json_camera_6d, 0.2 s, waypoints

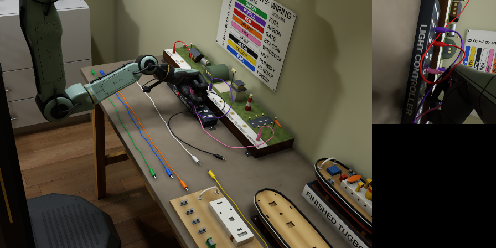R 69 -88 1551, 66 75 0, 54 -48 69, 0, tips 21 44 128, 24 67 131, 8 54 76, -14 51 67. Base. Camera 916, 10 -79 -60
{"arm": {"position": [0.069, -0.088, 1.551], "rotation": [-0.520, 0.459, 0.720, 0.538, -0.479, 0.694], "gripper": 0.000, "thumb": [0.021, 0.044, 0.128], "index": [0.024, 0.067, 0.131], "middle": [0.008, 0.054, 0.076], "ring": [-0.014, 0.051, 0.067]}, "base": [0.000, 0.000, 0.000]}

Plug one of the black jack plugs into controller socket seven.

{"arm": {"position": [0.066, -0.083, 1.554], "rotation": [-0.550, 0.427, 0.718, 0.538, -0.476, 0.696], "gripper": 0.000, "thumb": [0.025, 0.062, 0.118], "index": [0.029, 0.049, 0.120], "middle": [0.008, 0.053, 0.076], "ring": [-0.014, 0.051, 0.068]}, "base": [0.000, 0.000, 0.000]}
